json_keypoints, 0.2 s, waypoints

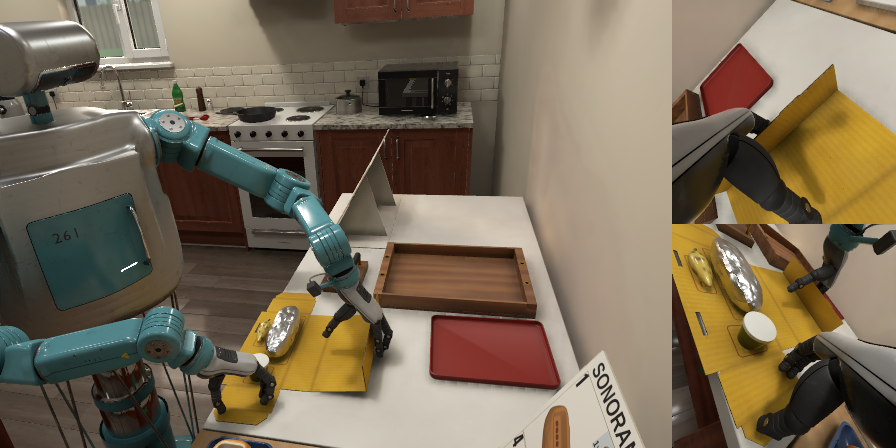R 462 79 16, 1 0 -100, 46 89 1, 62, tips 13 6 124, 22 83 125, 5 83 125. L 523 321 34, -26 -17 -95, -80 -52 31, 96, tips 15 12 123, 21 -106 124, 4 -106 125. Base. Camera 1086 -250 670, -66 63 -41, 71 70 -7
{"right": {"points": [461.1, 78.3, 135.7, 442.8, 42.5, 15.5, 480.7, 114.8, 16.0], "thumb": [13.5, 6.5, 124.0], "index": [21.7, 83.3, 125.0], "middle": [4.6, 82.9, 124.7]}, "left": {"points": [553.6, 341.7, 147.9, 476.6, 290.7, 51.9, 568.8, 351.1, 15.8], "thumb": [15.4, 11.9, 122.7], "index": [20.8, -106.0, 124.1], "middle": [4.2, -106.3, 125.2]}, "base": [0.0, 0.0, 0.000]}

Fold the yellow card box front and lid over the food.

{"right": {"points": [460.5, 75.3, 123.3, 442.1, 40.2, 3.2, 479.4, 110.5, 3.4], "thumb": [15.4, 9.3, 124.5], "index": [21.5, 84.2, 125.1], "middle": [4.5, 83.6, 125.1]}, "left": {"points": [549.5, 338.7, 146.4, 472.4, 287.7, 50.4, 564.7, 348.1, 14.3], "thumb": [15.3, 11.8, 122.8], "index": [20.8, -105.4, 123.6], "middle": [4.2, -105.7, 125.1]}, "base": [0.0, 0.1, 0.000]}
